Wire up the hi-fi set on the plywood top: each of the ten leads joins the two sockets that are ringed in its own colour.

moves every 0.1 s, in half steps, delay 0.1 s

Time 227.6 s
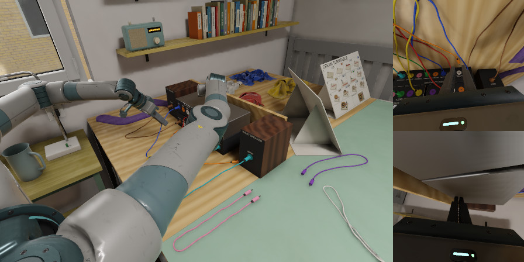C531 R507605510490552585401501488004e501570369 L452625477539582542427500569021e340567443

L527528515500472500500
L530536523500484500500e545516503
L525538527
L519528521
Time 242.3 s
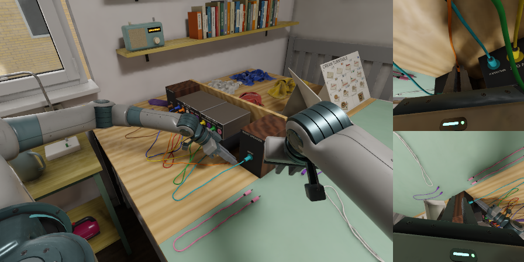C531 R552599358513582555403500523021e561559239 L530645423566574507489500599010e402586432

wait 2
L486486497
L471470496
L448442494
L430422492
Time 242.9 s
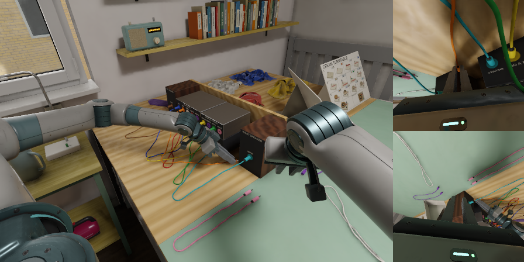C531 R552599358513582555403500523021e561559239 L529644423566574507489500599010e400585433

L417406491e432444536
L413398488
L417392488500498500500
L425388492500492500500
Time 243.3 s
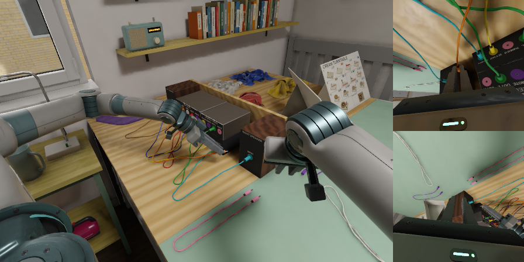C531 R552599358513582555403500523021e561559239 L515628421567574508489500599010e389577439

L430392506500480500500
L427406525498470501500
L411438543498464501500e446456512
Re499496506 L394466557500462500500
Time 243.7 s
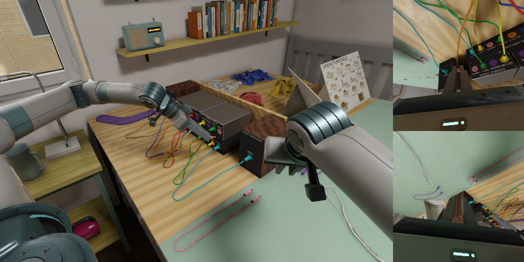C531 R552599358513582555403500523021e561559239 L503611423565574515477500597010e380568442

L379490564501462502500
L374496567501464502500
L373500568501464502500
L377502568500464500500
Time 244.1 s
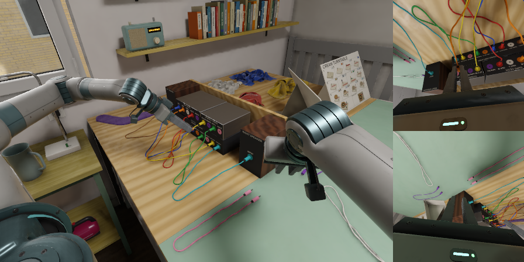C531 R552599358513582555403500523021e561558239 L483608434560574529456500590010e365564445

L402516566500468500500
L434530563500474500500
L478548558500484500500e488522496
L513560549
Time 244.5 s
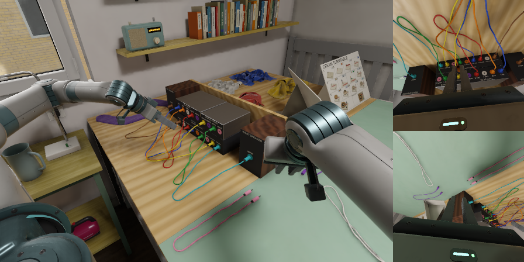C531 R552599358513582555403500523021e561558239 L468612445554574539441500581010e351567444

L537564540
L543566536
L545564535
L542564537
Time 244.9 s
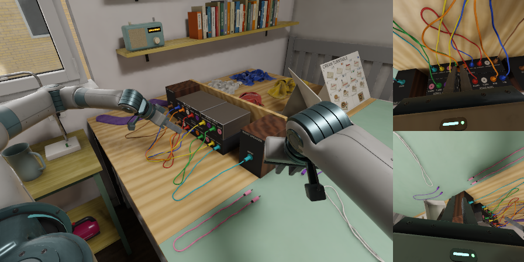C531 R552599358513582555403500523021e561558239 L474623452553574540440500580010e354572444

L533560543
L522556550
L515548558
L512540557500500500500e515514497
